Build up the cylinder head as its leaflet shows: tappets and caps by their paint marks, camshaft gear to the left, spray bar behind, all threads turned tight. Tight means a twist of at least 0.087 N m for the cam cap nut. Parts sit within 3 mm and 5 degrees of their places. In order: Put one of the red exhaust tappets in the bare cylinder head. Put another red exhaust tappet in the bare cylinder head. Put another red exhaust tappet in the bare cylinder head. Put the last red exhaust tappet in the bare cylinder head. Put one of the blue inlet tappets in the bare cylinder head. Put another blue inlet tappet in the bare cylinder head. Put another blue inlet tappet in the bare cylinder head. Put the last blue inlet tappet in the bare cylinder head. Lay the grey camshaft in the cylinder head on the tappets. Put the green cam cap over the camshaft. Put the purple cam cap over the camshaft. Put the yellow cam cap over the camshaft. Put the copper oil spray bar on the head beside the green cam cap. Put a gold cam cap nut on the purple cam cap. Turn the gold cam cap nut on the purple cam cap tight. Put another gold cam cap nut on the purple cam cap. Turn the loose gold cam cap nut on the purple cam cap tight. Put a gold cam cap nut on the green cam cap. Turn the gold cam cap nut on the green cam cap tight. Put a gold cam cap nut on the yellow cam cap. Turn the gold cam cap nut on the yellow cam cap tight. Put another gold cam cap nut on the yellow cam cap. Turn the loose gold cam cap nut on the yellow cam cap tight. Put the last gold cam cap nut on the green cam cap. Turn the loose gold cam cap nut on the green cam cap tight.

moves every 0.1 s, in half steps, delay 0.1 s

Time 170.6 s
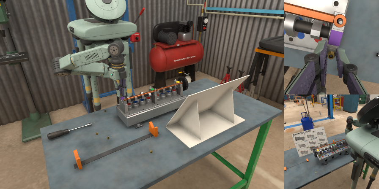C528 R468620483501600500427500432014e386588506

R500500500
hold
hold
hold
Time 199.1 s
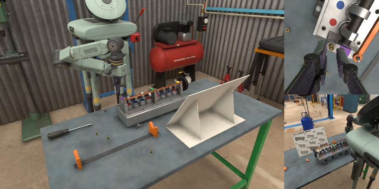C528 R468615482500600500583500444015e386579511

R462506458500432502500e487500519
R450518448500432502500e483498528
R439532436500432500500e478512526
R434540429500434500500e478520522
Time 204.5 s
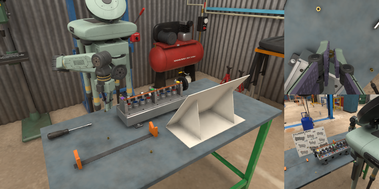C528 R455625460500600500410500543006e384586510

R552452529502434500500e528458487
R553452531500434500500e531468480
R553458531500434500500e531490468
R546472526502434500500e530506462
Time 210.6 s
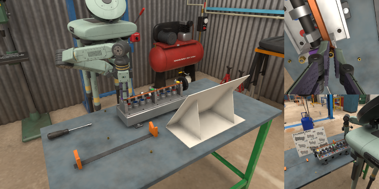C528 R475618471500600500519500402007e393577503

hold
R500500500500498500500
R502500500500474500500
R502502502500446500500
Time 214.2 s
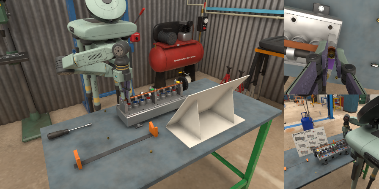C528 R475618471500600500425500434010e393584498

hold
hold
R502500498500502500500
R502500500500524500500
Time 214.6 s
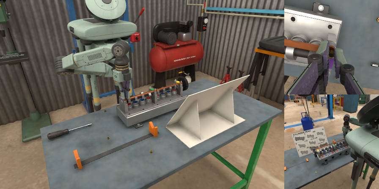C528 R475618471500600500425500434007e393585499

R500498500500552500500e496468521
R500498502500584500500
R500498502498606500500e498466523
R500498502498614500500e500488508
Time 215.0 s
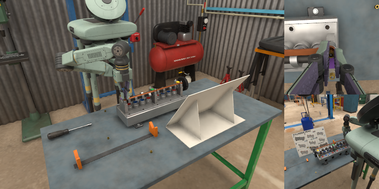C528 R475618471500600500407500463007e393579502

R500498502500618498500e499492506
R500498502500620498500e499496504
R500498502500620500500e499506496
R502498502500618500500e501504496
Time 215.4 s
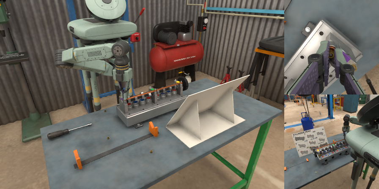C528 R475618471500600500411500545007e393577504

R502498502500618500500e501492504
R502498502500620498500e500496502
R502500500500618498500e499508496
R502500500500620500500e499506496
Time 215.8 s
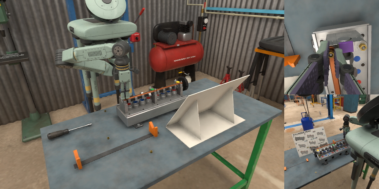C528 R475618472500600500475500597007e393577504

R502500500500620500500e500496502
R502500500498620500500e500496502
R502500500498620500500e499506496
R500500500500618500500e499508496
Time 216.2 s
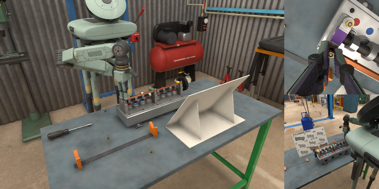C528 R475618472500600500558500582007e393577503

R500500500500622498500e500498502
R500500500500622498500e499496504
R500500500500620500500e500498500
R500500500500618500500e501506496
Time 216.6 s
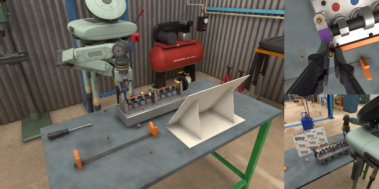C528 R475618471500600500600500509007e393577503

R500500500500618500500e500500500
R500500500500620500500e500500500
R500500500500618500500e500500498
R500500500500604500500e500500500
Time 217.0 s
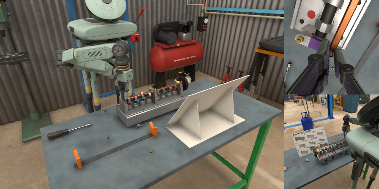C528 R475619471500600500573500431007e393577503

R500500500500586500500e498496502
R500500500500552500500
hold
hold
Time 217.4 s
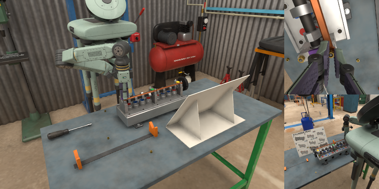C528 R475619471500600500521500402007e393576503

R500500500500500500508
hold
hold
hold
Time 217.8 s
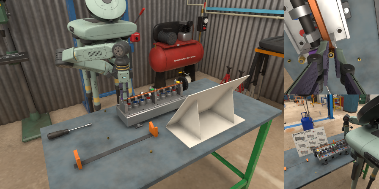C528 R475619471500600500519500402011e393576504

R500500500500498500500
R500498502500476500500
R500498502500448500500
R500498502500416500500e500550469
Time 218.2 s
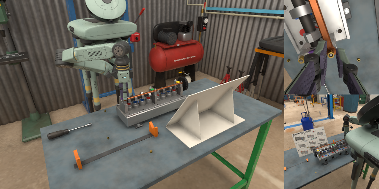C528 R475618471500600500525500403015e393577503

R500500500500394500500e502534479
R500500500502384500500e500514492
R498500500500382502500e500496502
R500500500500382500500e500500500
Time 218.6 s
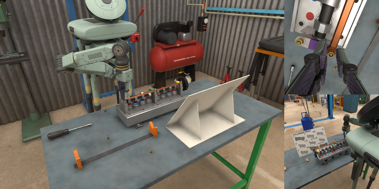C528 R475618471500600500581500442015e393583499

R500500500500382500500e500496502
R500500500500380500500e500496502
R500500500500382500500e500504498
R500500500500380500500e500504498
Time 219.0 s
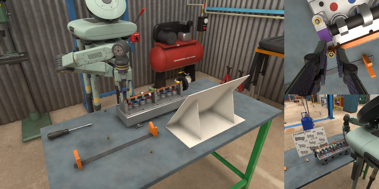C528 R475618471500600500597500523015e393582500

R500500500500382500500e500500500
R500500500500380500500e500504498
R500500500500380500500e502504498
R500500500500380500500e500498502
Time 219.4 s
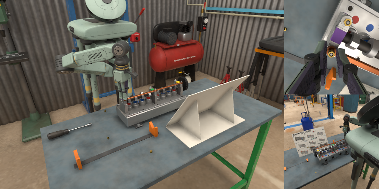C528 R475618471500600500546500589015e393583499

R500500500500380500500e500498500
R500500500500382500500e500498500
R500500500500382500500e500496502
R500500500498382500500e499496504
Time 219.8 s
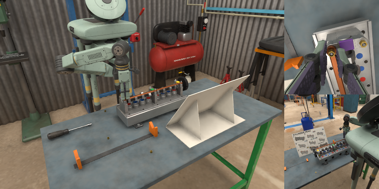C528 R475618471500600500462500593015e393583499

R500500500500380500500e500500500
R500500500500382502500e501504496
R500500500500380502500e500498500
R500500500500380500500e498498502
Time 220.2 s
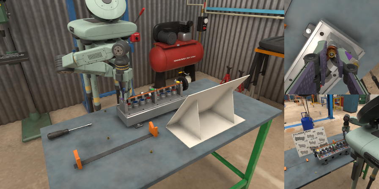C528 R475618471500600500406500533015e393583499

R500500500500382500500e500504498
R500500500500396500500e498502500
R498500498500418500500e500502500
R498500498500448500500
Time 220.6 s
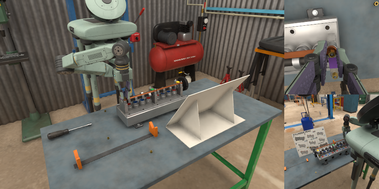C528 R475618471500600500412500453015e393583499

R500500498500480500500
hold
hold
R500500500500500500492
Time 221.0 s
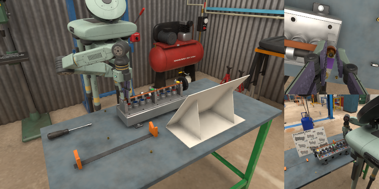C528 R475618471500600500425500434015e393584499

hold
hold
R500500500
hold
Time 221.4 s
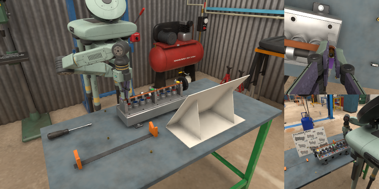C528 R475618471500600500425500434008e393584499

R500500500500500500497
R500500500500502500500
R500500500500524500500
R500500502500552500500
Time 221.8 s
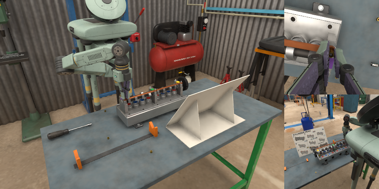C528 R475618471500600500425500434007e393584499

R500500502500582500500e498452531
R500500502500604500500e498466523
R500500502500614500500e500488508
R500500502500620500500e499494504
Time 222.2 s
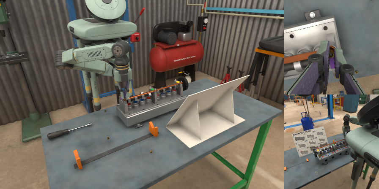C528 R475618471500600500402500481006e393577503

R500500502500620500500e498498502
R500500502500622500500e499508496
R502500502500622498500e499508496
R502500502500618500500e498496502
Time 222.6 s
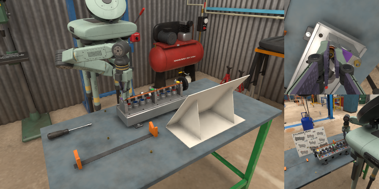C528 R475618471500600500422500563006e393577503

R502500502500620500500e501492504
R502500500500618500500e500500500
R502500500500620500500e499506496
R502500500498620500500e500500500
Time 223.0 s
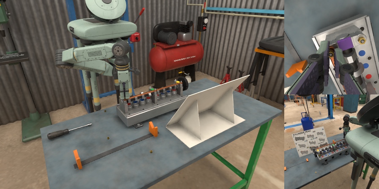C528 R475618472500600500496500600006e393577503

R502500500498622500500e500500500
R500500500500618500500e500502498
R500500500500620498500e499506496
R500500500500620500500e498498502
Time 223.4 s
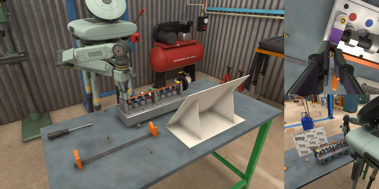C528 R475618471500600500573500568006e393577503

R500500500500620500500e500498502
R500502500500620500500e500502500
R500502500500620500500e500496502
R500502500500622500500e500498500
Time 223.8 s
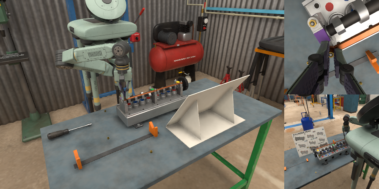C528 R475618471500600500599500490006e393577503

R500502500500622500500e500504498
R498502500500616500500e499508496
R498502500500602500500e500498502
R500502500500584500500e499494504
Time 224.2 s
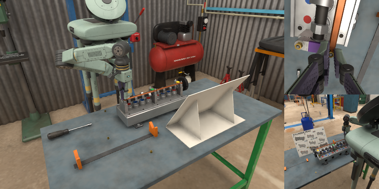C528 R475618471500600500557500418006e393577503

R500500500500552500500e500498502
hold
R500500500500504500500
hold
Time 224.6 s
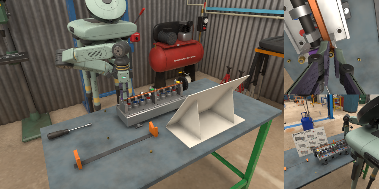C528 R475618471500600500519500402006e393577503

R500500502500500500508
hold
R500500500
hold
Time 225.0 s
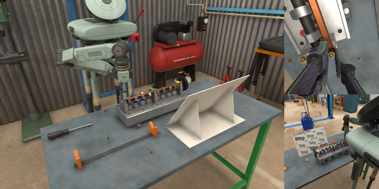C528 R475618471500600500519500402013e393577504

R500500500500498500500
R500502500500476500500
R500502502500448500500
R500500502500418500500
